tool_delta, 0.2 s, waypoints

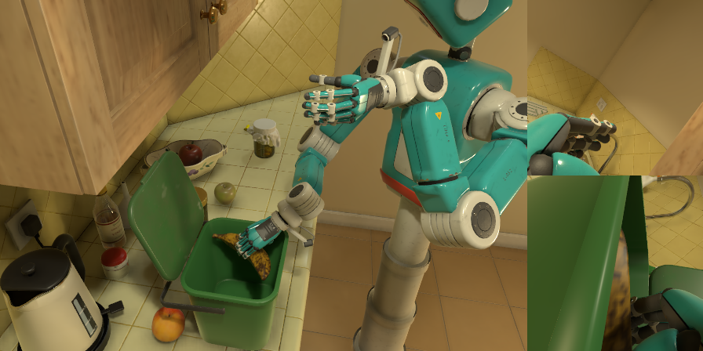R -27 640 618, -46 85 25, -68 -15 -72, 28, tips 11 8 82, 14 45 83, 2 46 84, -8 46 80, -18 38 72. L 64 216 494, -98 -2 17, 17 5 98, 63, tips 10 8 81, 14 -69 82, 3 -70 83, -8 -70 80, -19 -69 68. Camera 1716, 0 58 81, 100 0 0

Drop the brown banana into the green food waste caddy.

R506496511500500500485t500516497i500492498m500494498r500499500l500501500 L500500500
